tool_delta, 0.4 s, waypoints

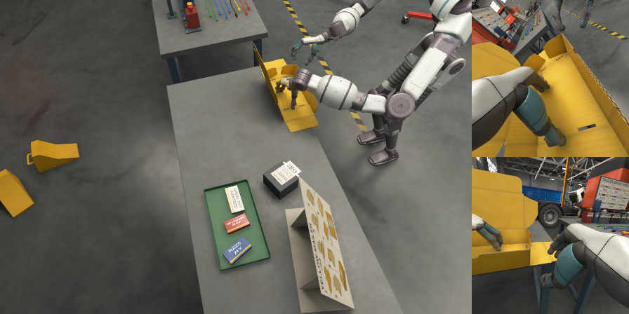R 278 1291 1604, -43 81 -39, -89 -33 30, 56, tips 21 20 153, 30 95 155, 6 96 154. L 174 1329 1335, -12 99 -3, 39 2 -92, 119, tips 22 12 151, 30 -129 153, 6 -130 155. Base. Camera 2149, -6 81 58, 100 8 0

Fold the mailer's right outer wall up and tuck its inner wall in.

R492505507492508533500t500500500i500500499m500500500 L503501514498501500488t503496501i500500500m501502501
